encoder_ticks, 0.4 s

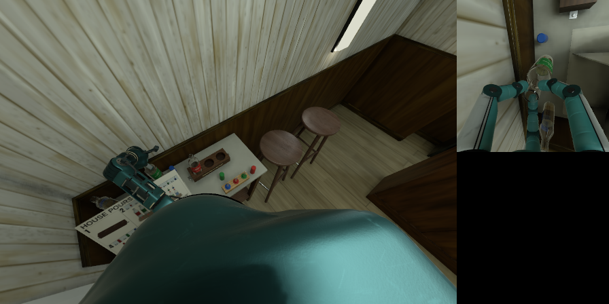R joints -31 25 88 -38 -73 -125, 574 207 1038, 28 5 -96, -89 39 -24, 21, tips 0 -18 151, 16 10 152, -17 10 152. Torso joints 835. Base. Camera 93 -28 1715, 47 -22 -85, -41 -91 0
1692,2328,3051,1616,1216,627,21,0,-18,151,16,10,152,-17,10,152,835,0,0,2048

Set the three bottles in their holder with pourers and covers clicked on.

1704,2328,3110,1622,1166,593,6,0,2,141,-9,-5,135,10,-6,133,836,0,0,2048
